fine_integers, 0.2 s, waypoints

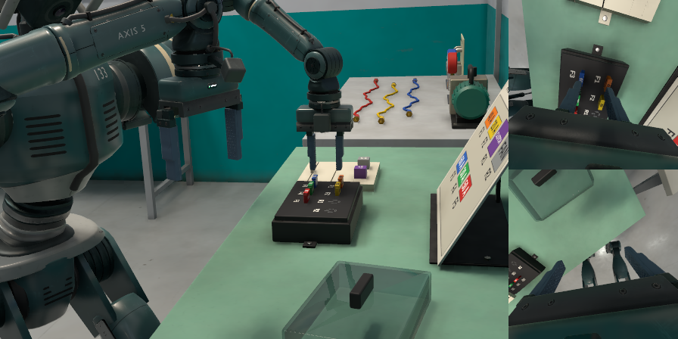R 417 3 243, 0 0 -100, 0 -100 0, 110. L 280 486 103, 0 0 -100, 90 44 0, 44. Base. Camera 1082 -652 486, -64 72 -27, 76 65 -6
41657,252,24314,-31409,0,8,11000,28045,48591,10278,16611,26658,-69,4357,0,0,0

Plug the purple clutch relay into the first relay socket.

41666,256,24335,-31416,-1,4,11000,26936,54013,10193,16640,26703,1,4357,-10,8,1
